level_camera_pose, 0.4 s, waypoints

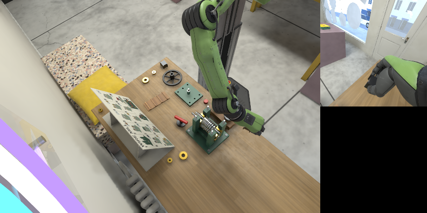R 275 822 371, 17 95 25, 85 -1 -52, 25, tips 15 26 124, 21 67 125, 4 66 125, -13 66 122. Base. Camera 1071, -10 86 50, 99 11 0
R569706343517595525585499448025t500500500i500500500m500500500r500500500 B500500500

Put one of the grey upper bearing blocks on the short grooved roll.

R568706343517595525585498448011t500521493i499488496m501493498r501497499 B500500423
